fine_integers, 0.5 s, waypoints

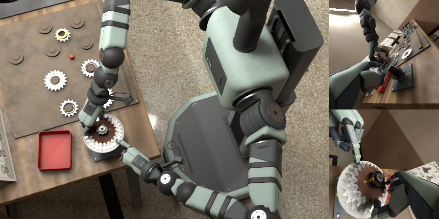R 521 12 955, -1 0 -100, 83 56 -1, 31, tips 13 9 91, 13 69 91, 5 37 63, -8 34 55. L 452 134 939, 27 -40 -88, -49 73 -48, 0, tips 27 -65 79, 24 -92 102, 4 -34 54, -8 -32 49. Base. Camera 509 588 2453, -13 -35 -93, -95 32 1
52100,1217,95543,-14700,-27714,57,3086,1265,949,9077,1273,6929,9130,505,3661,6266,-821,3360,5522,45179,13354,93901,-8446,27866,-7108,0,2723,-6529,7919,2432,-9227,10213,441,-3409,5380,-803,-3154,4912,0,0,0

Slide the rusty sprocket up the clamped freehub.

52039,1322,95886,-14686,-27723,70,3067,1272,938,9059,1287,6917,9137,519,3630,6306,-779,3319,5488,45160,13364,93911,-8446,27867,-7107,0,2784,-6586,7960,2460,-9170,10200,438,-3411,5372,-807,-3160,4977,8,7,1
